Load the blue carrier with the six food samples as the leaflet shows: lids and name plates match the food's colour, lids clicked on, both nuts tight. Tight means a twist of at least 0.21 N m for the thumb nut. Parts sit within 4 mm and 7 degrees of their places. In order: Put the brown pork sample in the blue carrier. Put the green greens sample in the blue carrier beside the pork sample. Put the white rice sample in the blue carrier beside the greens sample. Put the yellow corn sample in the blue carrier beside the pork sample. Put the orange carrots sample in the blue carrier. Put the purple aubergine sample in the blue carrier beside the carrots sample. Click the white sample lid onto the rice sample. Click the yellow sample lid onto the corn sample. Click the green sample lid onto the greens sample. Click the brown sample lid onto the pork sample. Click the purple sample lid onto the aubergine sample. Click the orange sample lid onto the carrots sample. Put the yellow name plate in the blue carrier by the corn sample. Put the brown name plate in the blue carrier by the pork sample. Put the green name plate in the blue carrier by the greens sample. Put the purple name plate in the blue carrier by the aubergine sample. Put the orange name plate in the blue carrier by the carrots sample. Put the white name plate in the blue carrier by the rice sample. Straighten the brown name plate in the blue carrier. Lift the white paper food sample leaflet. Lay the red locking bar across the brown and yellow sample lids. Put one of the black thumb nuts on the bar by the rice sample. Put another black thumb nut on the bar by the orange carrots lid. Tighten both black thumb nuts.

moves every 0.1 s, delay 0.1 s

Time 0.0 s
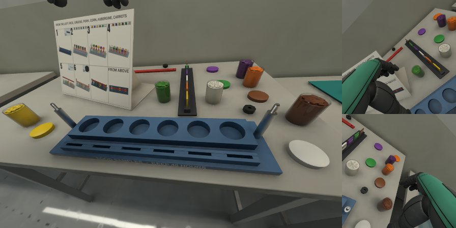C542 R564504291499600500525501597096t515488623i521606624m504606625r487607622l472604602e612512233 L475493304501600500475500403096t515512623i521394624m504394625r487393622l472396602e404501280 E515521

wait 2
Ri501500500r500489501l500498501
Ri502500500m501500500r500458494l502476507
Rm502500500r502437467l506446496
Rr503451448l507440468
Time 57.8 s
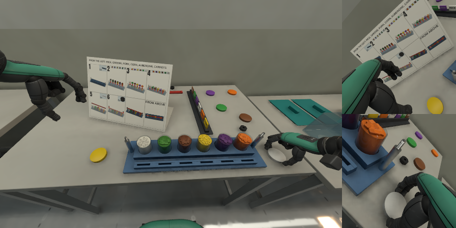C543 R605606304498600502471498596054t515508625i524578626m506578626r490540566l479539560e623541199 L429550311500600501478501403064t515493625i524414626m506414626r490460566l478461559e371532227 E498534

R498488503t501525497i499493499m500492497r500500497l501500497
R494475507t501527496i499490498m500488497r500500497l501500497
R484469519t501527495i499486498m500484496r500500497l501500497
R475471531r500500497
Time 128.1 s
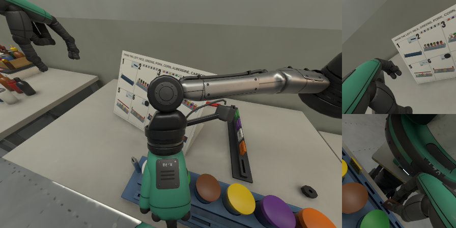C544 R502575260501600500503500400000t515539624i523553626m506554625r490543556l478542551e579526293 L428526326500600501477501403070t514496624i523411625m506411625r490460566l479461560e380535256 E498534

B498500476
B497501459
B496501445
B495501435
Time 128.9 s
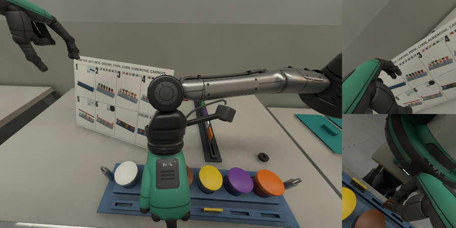C544 R502575260501600500503500400000t515539624i523553626m506554625r490543556l478542551e577526295 L428526326500600501477501403070t514496624i523411625m506411625r490460566l479461560e379535253 E498534

B498501468
B499500485
hold
hold
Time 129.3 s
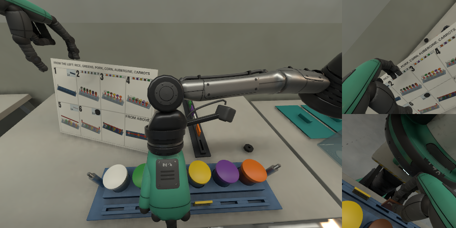C544 R502575260501600500503500400000t515539624i523553626m506554625r490543556l478542551e579526293 L428526326500600501477501403070t514496624i523411625m506411625r490460566l479461560e380535256 E498534

hold
hold
R499508499500502494500
R498514498500505490500
R498512499500504492500
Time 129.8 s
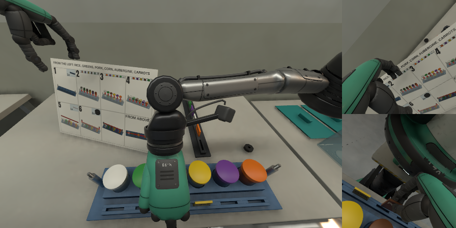C544 R502577260506600499501499400000t515539624i523553626m506554625r490543556l478542551e576526294 L428526326500600501477501403070t514496624i523411625m506411625r490460566l479461560e380535256 E498534

hold
hold
hold
hold
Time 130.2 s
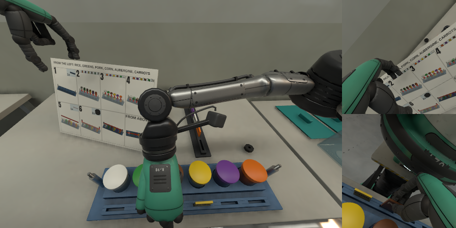C544 R502579259511599499498499400000t515539624i523553626m506554625r490543556l478542551e575526294 L428526326500600501477501403070t514496624i523411625m506411625r490460566l479461560e380535256 E498534

R499502499499500499500
R499505499
R500508500
R500509500
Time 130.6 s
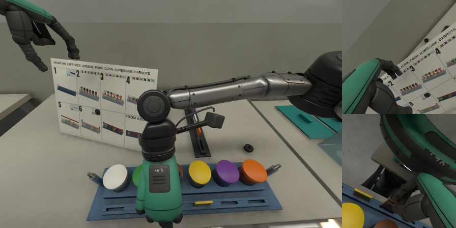C544 R502580259512599498498499400000t515539624i523553626m506554625r490543556l478542551e575527295 L428526326500600501477501403070t514496624i523411625m506411625r490460566l479461560e380535256 E498534

R500509499501501500500
R500507499
R501507499501500500500
R500507499e499499500
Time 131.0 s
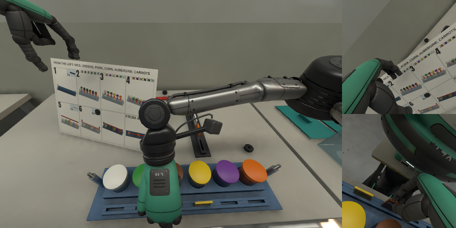C544 R502584259512599499498499400000t515539624i523553626m506554625r490543556l478542551e575529295 L428526326500600501477501403070t514496624i523411625m506411625r490460566l479461560e380535256 E498534

R500505499
hold
hold
hold
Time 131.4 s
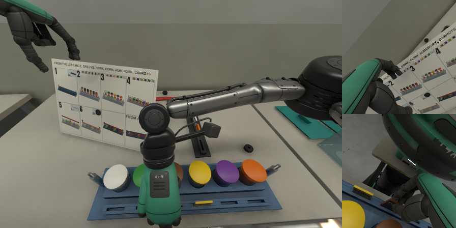C544 R502586259512599500498500400000t514539624i523553626m506554625r490543556l478542551e574529295 L428526326500600501477501403070t514496624i523411625m506411625r490460566l479461560e380535256 E498534

R501501500t502513496i499493498m500495498
R500500499t501504499i500498499m500498499
R500500499t500499500i499500500m500501500
Rt500499500i499501500
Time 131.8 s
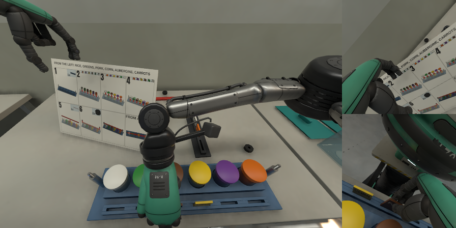C544 R501586259512599500498500400001t514538624i524553626m506555625r490543556l478542551e574529295 L428526326500600501477501403070t514496624i523411625m506411625r490460566l479461560e380535256 E498534

Rt500498500i499502500m500502500
Rt500498500i500502500m500502500
Rt500495500i500506500m500505500r500499501l500499501
R500497500t501497500i501506499m500503500r500497503l500500503
